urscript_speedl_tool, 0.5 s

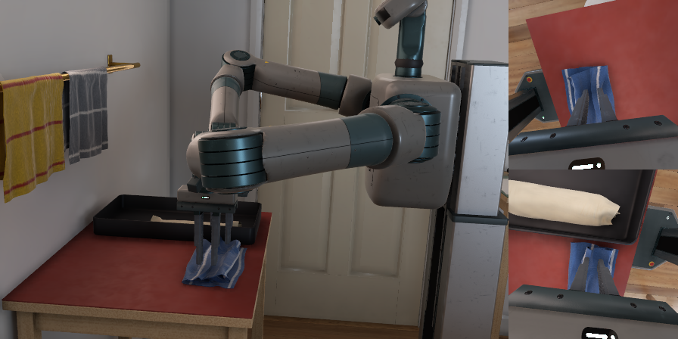R -66 501 1367, 0 100 0, 99 0 -11, 21. L -91 500 1223, 0 100 0, -99 0 11, 22. Base. Camera 539, 1 23 97, 100 -3 0

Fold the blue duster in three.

speedl(in_tool([0.000, 0.005, 0.035, -0.01, 0.00, 0.00]), a=5) # right
rq_move(219) # right
speedl(in_tool([-0.001, -0.004, 0.040, 0.00, 0.01, 0.00]), a=5) # left
rq_move(217) # left
set_base([0.000, 0.000, 0.000])
